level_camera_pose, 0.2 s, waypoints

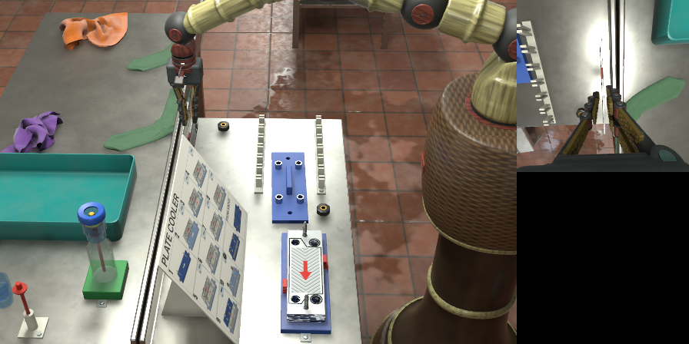R -206 1185 1633, 1 100 0, -100 1 5, 14. Base. Camera 2160, -1 65 76, 100 1 0
R449796658501600500400501505014 B500500500

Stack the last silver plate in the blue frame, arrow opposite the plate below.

R449796658500600500400500505014
